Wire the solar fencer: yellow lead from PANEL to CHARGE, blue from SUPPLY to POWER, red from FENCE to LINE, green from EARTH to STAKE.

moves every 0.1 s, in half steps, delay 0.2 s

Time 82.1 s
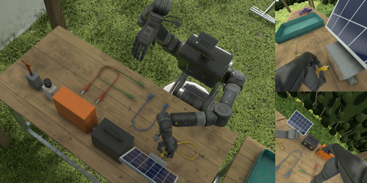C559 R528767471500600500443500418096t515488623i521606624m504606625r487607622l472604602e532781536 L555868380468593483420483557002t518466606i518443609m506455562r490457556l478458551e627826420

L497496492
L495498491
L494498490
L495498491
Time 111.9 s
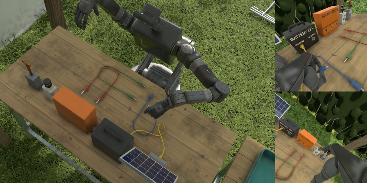C559 R458767516500600500444500417096t515488623i521606624m504606625r487607622l472604602e461781582 L539863442484593535582492557002t519466606i518443608m507455563r490458556l478459551e637844464

L455492481502436499500
L455492481503436498500
L456494482503436498500
L455496483502436499500
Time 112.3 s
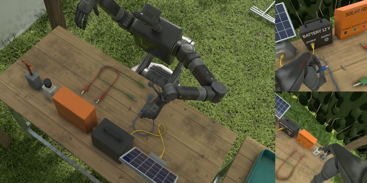C559 R458767516500600500444500417096t515488623i521606624m504606625r487607622l472604602e461781582 L529862437471592525544490589002t519466606i518443608m507455563r490458556l478459551e627838460

L454498486503436501500
L453502489503436501500e418474485
L455504492503436501500e415476489
L455506495503436501500e406480492
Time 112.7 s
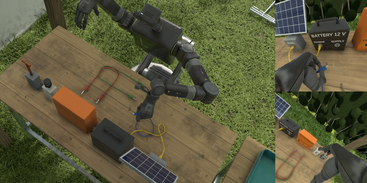C559 R458767516500600500444500417096t515488623i521606624m504606625r487607622l472604602e461781582 L520861433464592514507488599002t519466606i518443608m507455563r490458556l478459551e616835457

L453512501503436501500e404486496
L454518505503436501500e400490501
L453520508503436501500e398496506
L452520506501438502500e396490515
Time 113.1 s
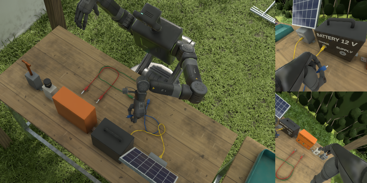C559 R458767517500600500444500417096t515488623i521606624m504606625r487607622l472604602e461781582 L511863431460592499464486592002t519466606i518443608m507455563r490458556l478459551e598831455

L453518496501446502500e405484521
L457512487501454502500t501477484i506524481r500499499e416488524
L466504479501468502500
L476502477499482503500
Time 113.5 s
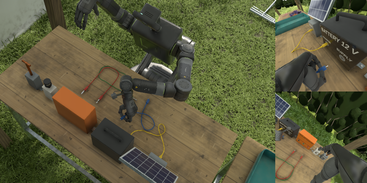C559 R458767517500600500444500417096t515488623i521606624m504606625r487607622l472604602e461781582 L500868430464592483427484566002t519466606i518443608m507455563r490458556l478459551e574828459

L489500483498492501500
L495498491
L498496497
L499498498
